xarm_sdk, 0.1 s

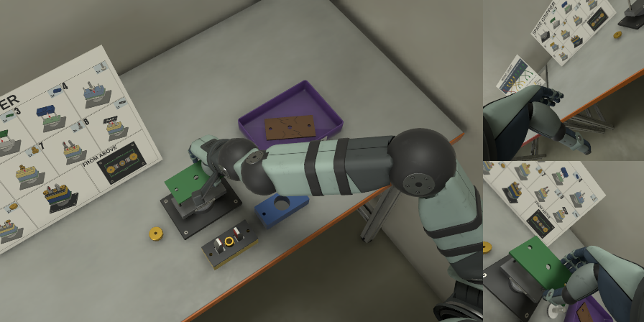R 609 -99 135, 2 7 -100, 97 -25 0, 53, tips 13 6 105, 18 72 105, 3 72 105, -10 72 102. L 438 353 172, 0 0 -100, -100 0 0, 81, tips 13 10 103, 18 -89 104, 3 -89 105, -11 -90 102. Base. Camera 242 156 1039, 32 -31 -89, -76 -65 -5
right.set_servo_cartesian([609.2, -98.7, 135.4, 179.9, -4.0, 75.6])
right.set_gripper_position(562)
right.move_thumb(12.8, 6.0, 104.7)
right.move_index(17.8, 71.8, 105.4)
right.move_middle(2.7, 71.9, 105.5)
right.move_ring(-10.1, 72.1, 102.4)
left.set_servo_cartesian([438.1, 352.6, 171.8, 179.9, -0.1, -90.0])
left.set_gripper_position(850)
left.move_thumb(12.6, 10.3, 103.3)
left.move_index(17.7, -89.0, 104.3)
left.move_middle(3.4, -89.5, 105.3)
left.move_ring(-10.5, -90.1, 102.1)
base.move(0.0, 0.0, 0.0)

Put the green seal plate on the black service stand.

right.set_servo_cartesian([610.0, -93.8, 131.7, 179.9, -4.1, 75.6])
right.set_gripper_position(402)
right.move_thumb(12.9, 22.3, 103.2)
right.move_index(17.7, 63.3, 105.1)
right.move_middle(2.8, 66.6, 105.0)
right.move_ring(-9.8, 70.0, 102.4)
left.set_servo_cartesian([438.3, 352.7, 171.7, 179.9, -0.1, -90.0])
